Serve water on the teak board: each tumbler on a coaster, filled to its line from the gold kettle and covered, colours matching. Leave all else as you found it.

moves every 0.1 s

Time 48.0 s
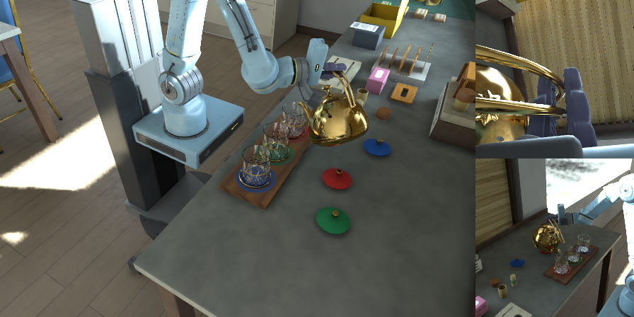C543 R567596433599506514507400494008e477538473

hold
hold
hold
hold
hold
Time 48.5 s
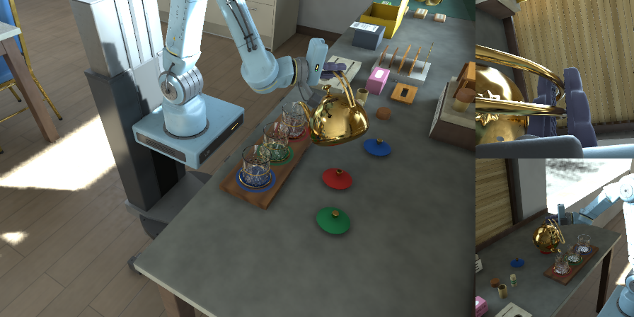C543 R566596433599506514507400494008e477538473

hold
hold
hold
hold
hold
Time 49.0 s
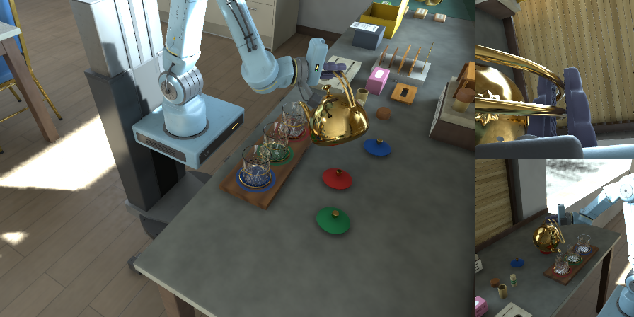C543 R566596433599506514507400494008e477538473

hold
hold
hold
hold
hold
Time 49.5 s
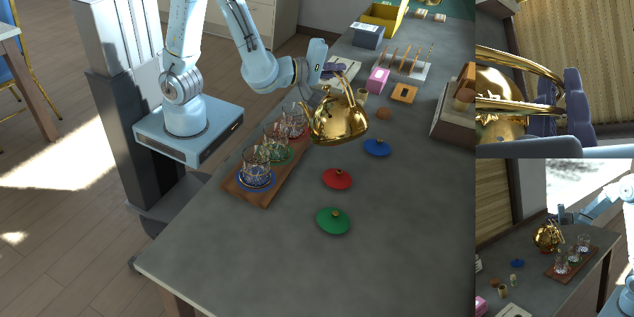C543 R566596433599506514507400494008e477538473

hold
hold
hold
hold
hold
